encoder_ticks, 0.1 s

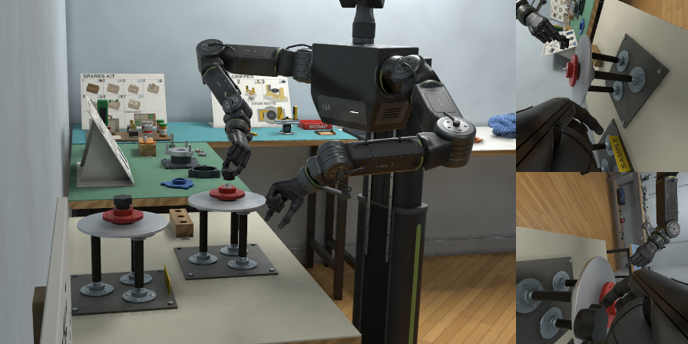R joints 99 55 -126 132 26 -27 14, 438 -100 217, 57 -1 -82, 1 100 0, 25, tips 13 13 104, 14 63 105, 5 38 53, -8 35 48, -18 34 43. L joints 44 58 -52 89 105 -50 -103, 559 252 182, 57 -10 -82, 18 98 0, 36, tips 12 -6 104, 13 -72 105, 5 -37 62, -8 -34 56, -18 -33 50. Torso joints 825. Base. Camera 1575 1510 649, -59 -78 -21, -80 60 2
3177,2670,610,3547,2349,1736,2202,25,13,13,104,14,63,105,5,38,53,-8,35,48,-18,34,43,2545,2708,1451,3066,3244,1475,874,36,12,-6,104,13,-72,105,5,-37,62,-8,-34,56,-18,-33,50,825,0,0,2048

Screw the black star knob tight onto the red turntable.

3206,2552,651,3477,2426,1730,2224,10,14,29,101,15,48,102,5,38,53,-9,36,47,-18,35,43,2545,2708,1451,3066,3244,1475,874,35,12,-6,104,13,-72,105,5,-37,62,-8,-33,55,-18,-33,50,825,0,0,2048
